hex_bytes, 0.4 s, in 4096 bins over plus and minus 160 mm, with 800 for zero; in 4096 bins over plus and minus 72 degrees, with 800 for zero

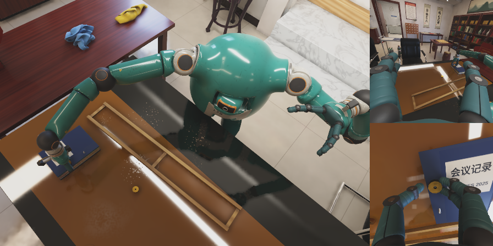R -412 1085 402, 0 100 1, -62 0 78, 30, tips 0 -24 145, 12 24 146, -12 24 146. L 421 622 363, -89 7 -45, -46 -6 89, 126, tips 0 75 145, 12 -74 147, -12 -74 147. Base. Camera 1904, 8 86 51, 100 -9 0

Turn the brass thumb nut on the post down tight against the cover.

8008008007F97FD7B8C918008008008007F47FC8007F47F9800800800800800800000800800800800800800800800800800800800
